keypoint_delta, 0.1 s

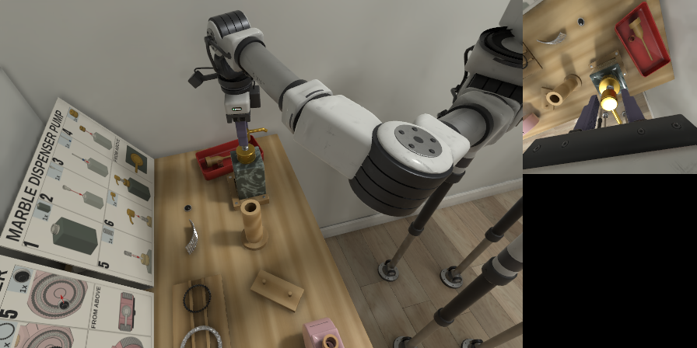R -67 436 529, 0 100 0, -3 0 100, 41. Base. Camera 644, -4 74 68, 100 6 0

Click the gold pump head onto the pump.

R500500500500500486500500514 B500500500
